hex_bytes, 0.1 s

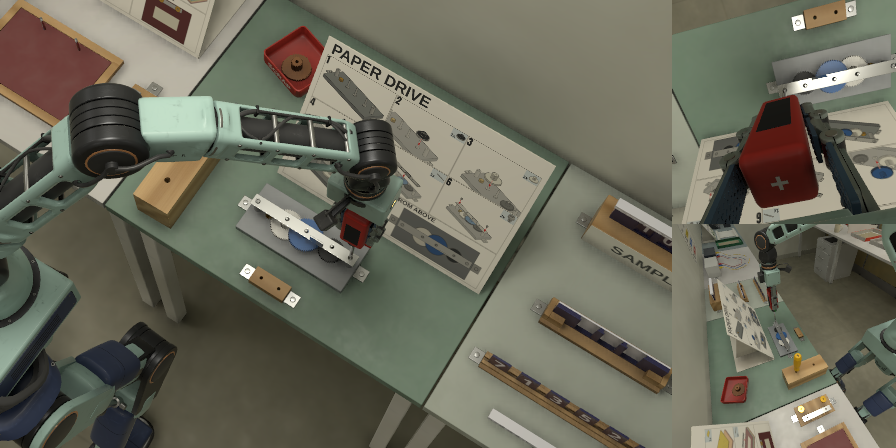R 124 1557 612, 2 100 0, -86 1 50, 41. Base. Camera 1746, 5 93 37, 100 -6 0

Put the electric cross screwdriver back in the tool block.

80381978C800800800C51800800800
